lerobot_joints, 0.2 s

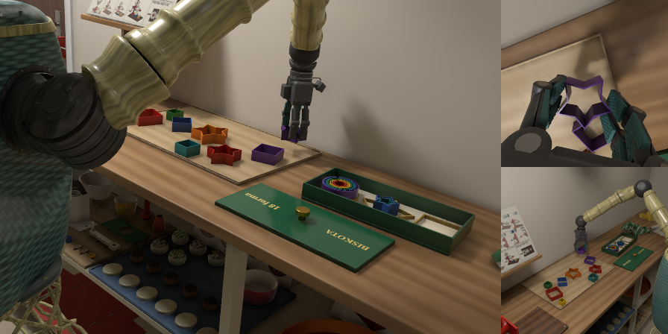R joints 136 26 18 92 -39 -54 70, 812 -316 81, 0 1 -100, -76 -65 -1, 63. Torso joints 566. Base. Camera -545 -835 533, 84 40 -37, 46 -88 9
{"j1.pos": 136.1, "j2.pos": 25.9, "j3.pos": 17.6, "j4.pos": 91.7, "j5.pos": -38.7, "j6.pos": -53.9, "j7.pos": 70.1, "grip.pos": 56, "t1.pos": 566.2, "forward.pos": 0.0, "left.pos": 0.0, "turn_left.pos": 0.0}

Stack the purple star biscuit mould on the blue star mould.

{"j1.pos": 138.8, "j2.pos": 28.1, "j3.pos": 16.1, "j4.pos": 93.6, "j5.pos": -39.6, "j6.pos": -54.6, "j7.pos": 70.5, "grip.pos": 53, "t1.pos": 565.7, "forward.pos": 0.2, "left.pos": 0.1, "turn_left.pos": 0.0}
